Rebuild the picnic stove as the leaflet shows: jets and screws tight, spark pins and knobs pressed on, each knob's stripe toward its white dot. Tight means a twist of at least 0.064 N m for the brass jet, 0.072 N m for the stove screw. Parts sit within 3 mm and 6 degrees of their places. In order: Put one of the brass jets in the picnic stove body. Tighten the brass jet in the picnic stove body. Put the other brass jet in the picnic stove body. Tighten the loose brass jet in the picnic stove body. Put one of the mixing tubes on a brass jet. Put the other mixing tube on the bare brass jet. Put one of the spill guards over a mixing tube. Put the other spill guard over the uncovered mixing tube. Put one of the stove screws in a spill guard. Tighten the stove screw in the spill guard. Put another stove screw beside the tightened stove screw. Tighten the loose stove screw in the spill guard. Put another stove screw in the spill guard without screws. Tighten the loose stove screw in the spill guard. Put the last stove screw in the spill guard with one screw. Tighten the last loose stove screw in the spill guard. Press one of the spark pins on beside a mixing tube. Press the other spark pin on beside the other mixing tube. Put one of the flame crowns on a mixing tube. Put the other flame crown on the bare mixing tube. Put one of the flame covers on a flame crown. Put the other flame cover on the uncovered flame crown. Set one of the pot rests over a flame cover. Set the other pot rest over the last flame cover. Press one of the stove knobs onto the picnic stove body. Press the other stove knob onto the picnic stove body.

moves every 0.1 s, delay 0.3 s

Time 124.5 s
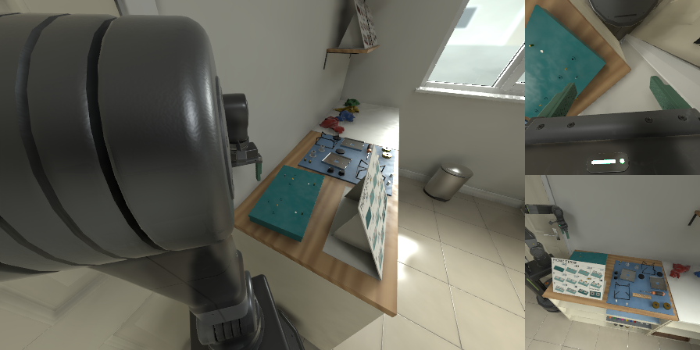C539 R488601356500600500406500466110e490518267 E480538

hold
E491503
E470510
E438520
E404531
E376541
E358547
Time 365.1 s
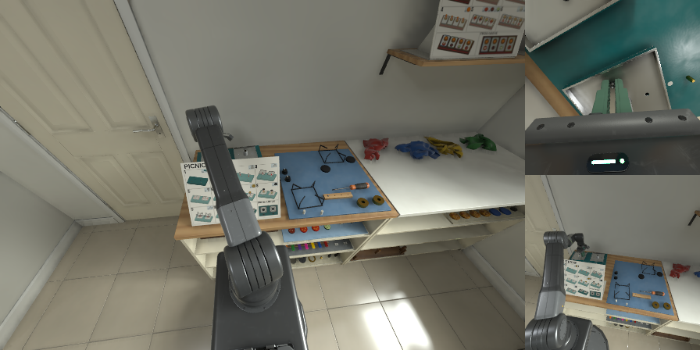C547 R440681454498600499485499401007e460579375 E494546

R502502498
R502502497
R502503497
hold
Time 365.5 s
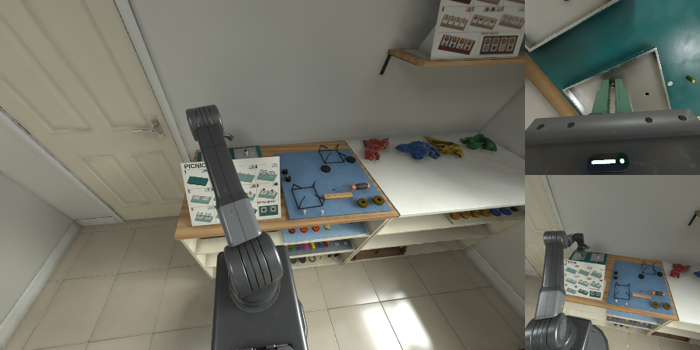C547 R441681454497600500485499401007e460579374 E494546

hold
hold
R503503497
R504503496
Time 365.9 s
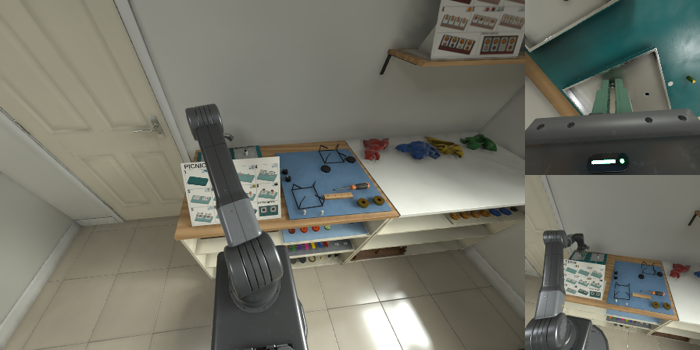C547 R441681453497600500485500401007e461578374 E494546

hold
R505503495
R505503494
R501499499500500500500
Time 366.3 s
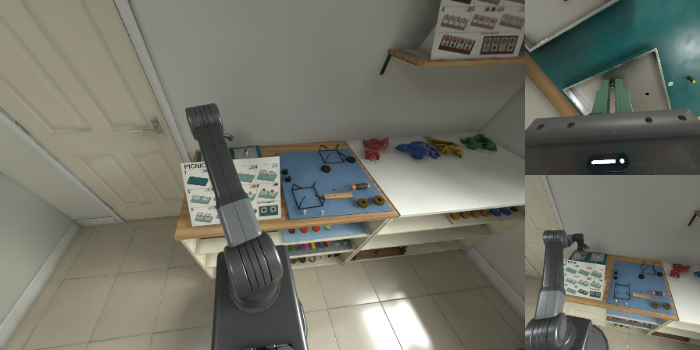C547 R441681453496600501485500401007e461577373 E494546

hold
hold
hold
hold
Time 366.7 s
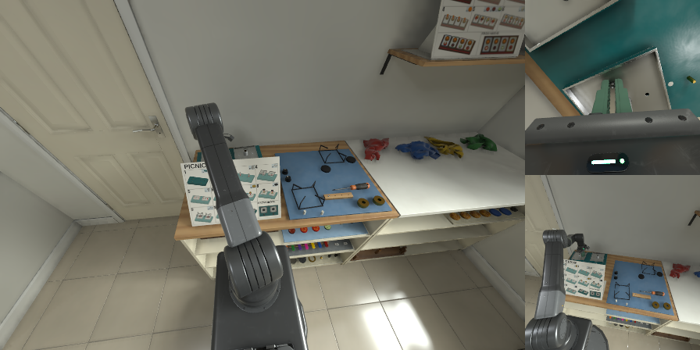C547 R441681453496600501485501401007e461577373 E494546

R502499499499508498500
R502499499498518496500
R502499499499534497500
R502499499500548499500
R502499499500555500500
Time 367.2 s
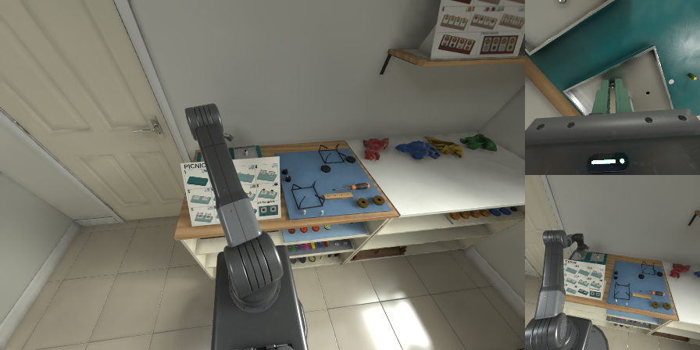C547 R441681453498600500477500403007e460578373 E494546

R502499499500557500500
R502499499500557500500
R501499499500557500500
R501499499500557500500
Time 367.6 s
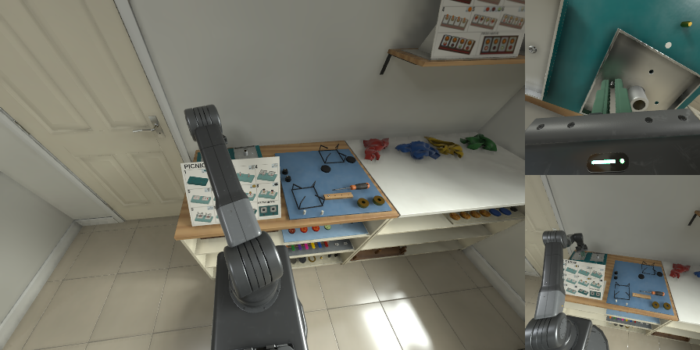C547 R441681453500600500420500440007e460578373 E494546

R502499499500557500500
R502499499500557500500
R502499499500557500500
R502499499500557500500
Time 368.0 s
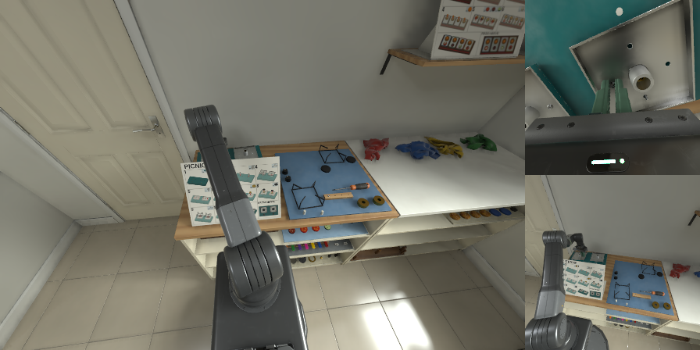C547 R441681453500600500402500520007e459579373 E494546

R502499499500557500500
R502499499500557500500
R502499499500557500500
R502499499500556500500
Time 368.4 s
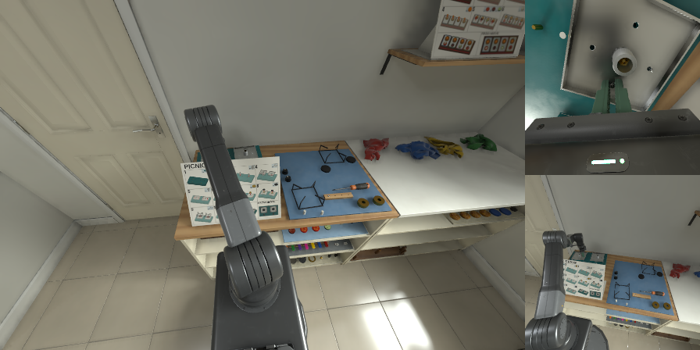C547 R441681453500600500449500586007e459579373 E494546

R502499499500556500500
R502499499500557500500
R502499499500553500500
R502499499500534500500
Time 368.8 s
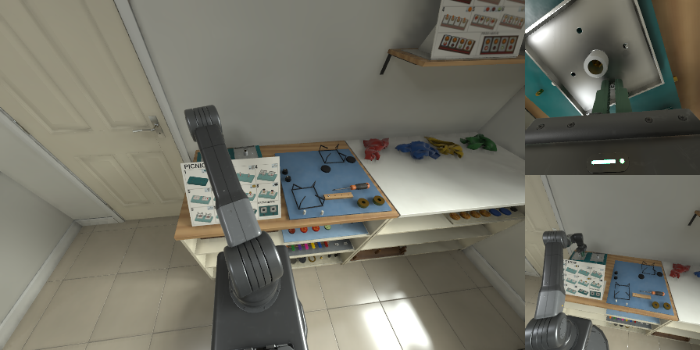C547 R441681453500600500530500595007e459579373 E494546

hold
hold
hold
R502499499500500500514
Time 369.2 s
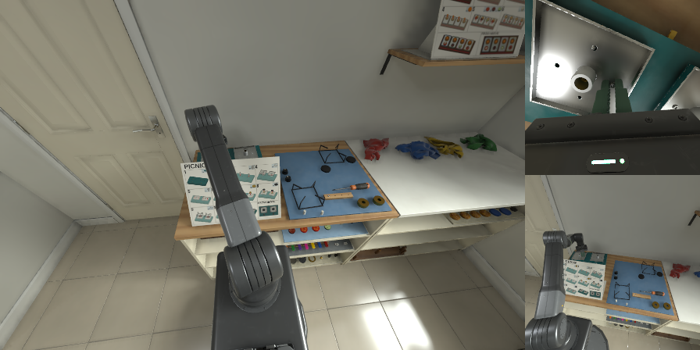C547 R441681453500600500579500562007e460579373 E494546

R502499499500500499510
hold
hold
R501499499500486500500
R501499499500463501500
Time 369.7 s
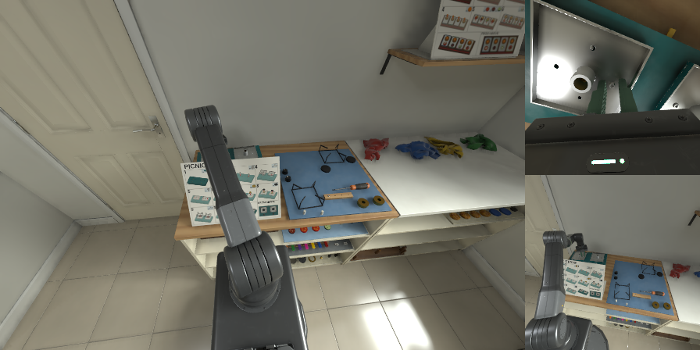C547 R441681453500600500580500560021e459579374 E494546

R501499499500446501500
R501499499500441500500
R500499499500440500500
R500499499500440500500
